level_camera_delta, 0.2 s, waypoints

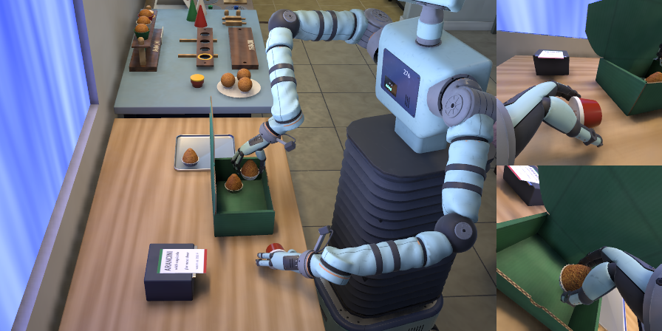R 35 877 1152, 0 100 0, -100 0 -9, 47, tips 13 8 105, 17 69 106, 3 67 105. L 106 961 905, -14 64 75, 98 0 18, 74, tips 13 4 105, 18 -82 105, 3 -82 105. Base. Camera 989, 2 60 80, 100 -4 0

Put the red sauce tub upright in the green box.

R500513500500500500485t500505500i500497500m500498500 L500500500500500500493t500497500i500505500m500505500 B500500500
